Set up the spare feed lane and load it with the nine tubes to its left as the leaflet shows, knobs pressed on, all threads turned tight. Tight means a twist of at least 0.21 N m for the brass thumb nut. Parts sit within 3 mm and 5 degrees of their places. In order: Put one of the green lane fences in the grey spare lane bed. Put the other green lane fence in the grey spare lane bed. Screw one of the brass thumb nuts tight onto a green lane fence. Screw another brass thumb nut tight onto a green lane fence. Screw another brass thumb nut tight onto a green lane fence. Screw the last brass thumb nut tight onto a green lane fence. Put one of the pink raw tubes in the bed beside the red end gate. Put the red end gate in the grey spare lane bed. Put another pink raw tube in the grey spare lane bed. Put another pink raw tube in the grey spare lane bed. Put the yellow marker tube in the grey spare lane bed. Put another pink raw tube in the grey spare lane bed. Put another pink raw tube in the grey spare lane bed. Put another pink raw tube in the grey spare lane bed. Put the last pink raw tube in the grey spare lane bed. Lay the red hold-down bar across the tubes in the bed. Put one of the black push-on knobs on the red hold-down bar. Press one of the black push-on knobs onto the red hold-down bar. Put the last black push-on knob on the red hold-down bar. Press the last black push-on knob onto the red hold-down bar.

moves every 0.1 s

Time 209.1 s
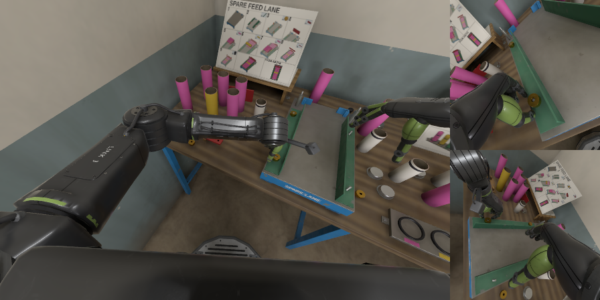C554 R592579313500600500462500592096t515488623i521606624m504606625r487607622l472604602e634558230 L543626334496600492454491411019t516477624i515430625m506457574r490460566l479461559e457571315 E503555

L506498475t498497500
L527499480
L532500495t501500500
L521501512i502509499
L492500523t500501500i500503500
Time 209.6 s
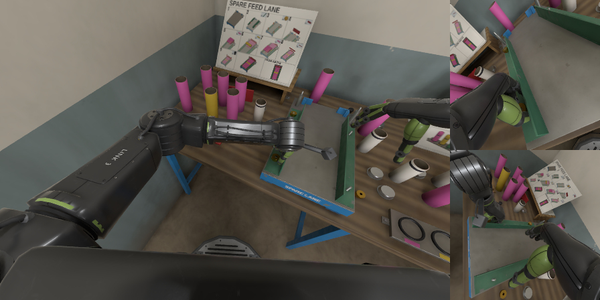C554 R592579313499600500462500593096t515488623i521606624m504606625r487607622l472604602e633559230 L552626333496600492454491412017t516476624i515431625m506457574r490460566l479461559e464572314 E503555

L470499519e474498506
L466498502e472497506
L477497485t492493499
L506498475t498497500
L528499479t500499500
